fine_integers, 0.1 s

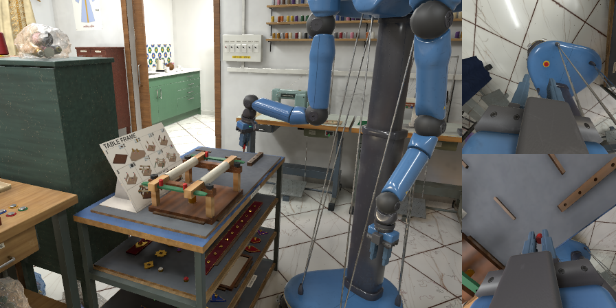R 196 -556 942, -1 -25 -97, -100 1 0, 15. L 175 213 678, 0 0 -100, 0 -100 0, 38. Base. Camera 1280 782 1436, -57 -76 -30, -80 60 0
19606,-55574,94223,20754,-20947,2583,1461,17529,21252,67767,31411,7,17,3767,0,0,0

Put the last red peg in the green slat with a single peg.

24568,-52592,96901,22306,-19585,2762,48,17516,21238,67780,31408,7,19,3767,5,13,1
